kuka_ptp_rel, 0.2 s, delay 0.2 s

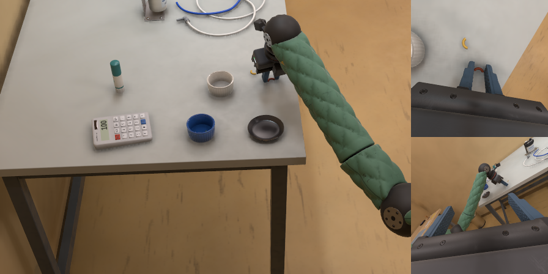R joints 11 38 1 144 -117 53 24, 597 -195 261, 68 72 -10, 64 -65 -41, 110. L joints 49 3 -19 72 24 -96 167, 1013 81 15, 31 -20 -93, -55 -84 0, 21. Torso joints 641. Camera 184 1204 1204, 49 -51 -71, -76 -65 -6

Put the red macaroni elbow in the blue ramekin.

R: PTP_REL {A1 0.09, A2 0.01, A3 -0.01, A4 0.05, A5 -0.04, A6 0.08, A7 0.11}
L: PTP_REL {A1 0.94, A2 2.35, A3 0.65, A4 0.81, A5 2.07, A6 -1.49, A7 -0.91}
L: GRIP(20.0)
